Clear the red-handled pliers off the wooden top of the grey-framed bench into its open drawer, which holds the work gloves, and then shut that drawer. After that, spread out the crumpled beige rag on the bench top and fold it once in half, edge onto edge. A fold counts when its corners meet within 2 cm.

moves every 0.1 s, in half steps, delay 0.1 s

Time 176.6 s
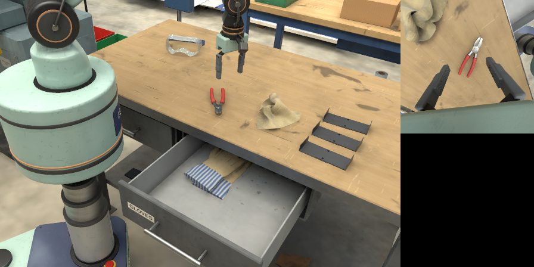C537 R527639514500600500413500451073e468505507

R477532530500544500500
R479534529500544500500
R481534528500542500500
R480536526500542500500
R484540524500538500500
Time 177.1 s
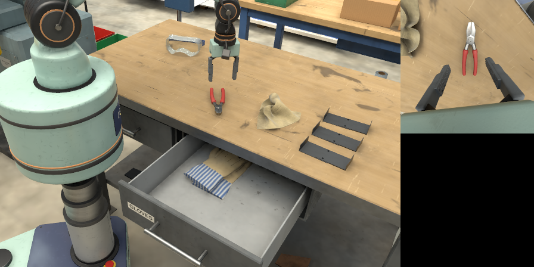C537 R522647520500600500401500484070e469509516

R484546522500530500497
R488552515500520500500
R491558509
R496548505
R498528501
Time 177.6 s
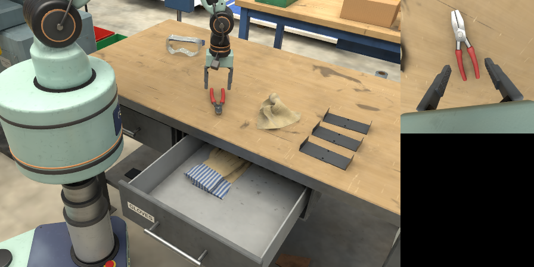C537 R520659524499600500400499503067e473515522

R500506500
hold
hold
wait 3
R500502500
R503520501
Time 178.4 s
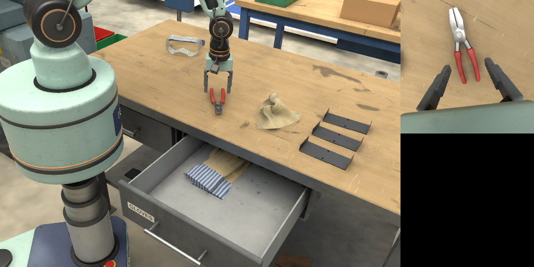C537 R520661524500600500400500503067e475518523

R503540501
R503550501
R502546499499500498489
R502530499
R500518500500500500477
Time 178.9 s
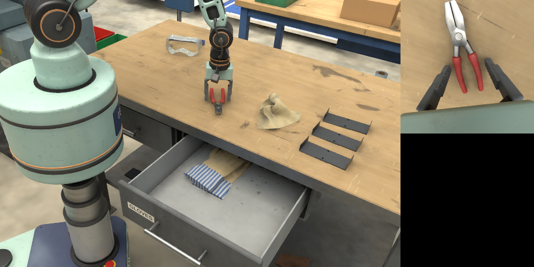C537 R520670524500600500400500503067e480523523

R500508500
hold
hold
R497504499500500500490
R497504499500500500490
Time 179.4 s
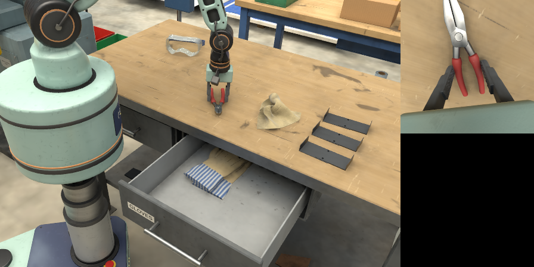C537 R520671525499600500400499503050e481525523

R497504499500500500490
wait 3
R499480498
R498454496
R499420485
R496402471
R497408461
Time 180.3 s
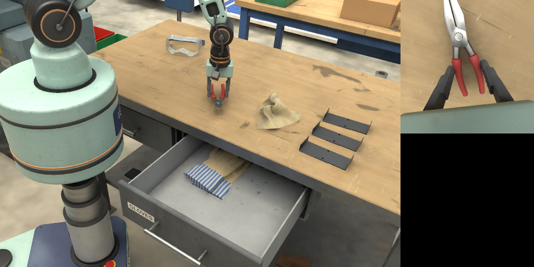C537 R520664524499600500400499503050e477520523

R496430462500500500500
R497462477
hold
hold
hold
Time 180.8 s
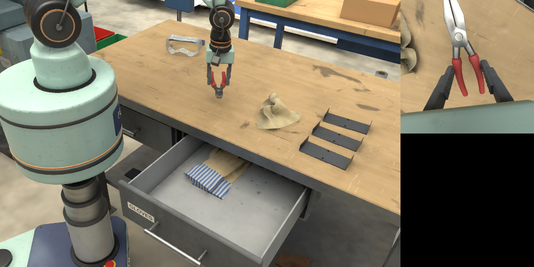C537 R520651517500600500400500503050e470510518

R498498479500492500500
R495498453500484500500
R493498418500476500500
R492498394500468500500
R490498379500462500500
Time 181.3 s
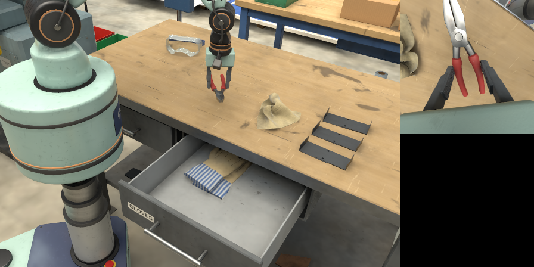C537 R519651510500600500400500494050e471509512

R490496374500460500500
R489498372500460500500
R489498372500460500500
R489498372500460500500e500496394
R489498372500460500500e496498394
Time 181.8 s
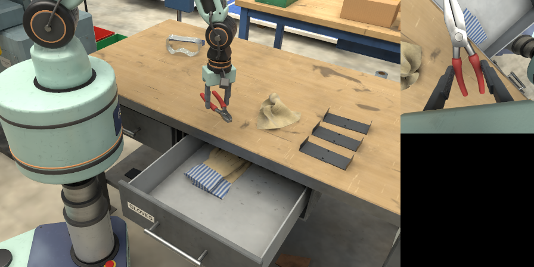C537 R517651480500600500407500463050e474507490

R489496372500460500500e492502398
R489498372500460500500e491504405
R489498372500460500500
R490502374500460500500
R490514386500460500500
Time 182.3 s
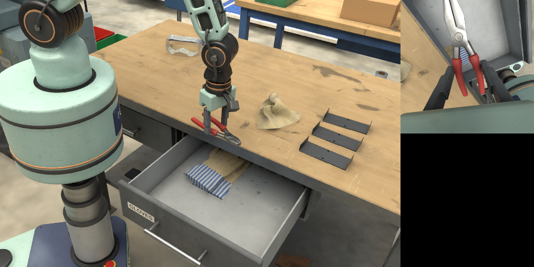C537 R515651450500600500424500435050e472508467

R491532401499462498500
R493564427499474498500
R496594450
R499614476
R498622492
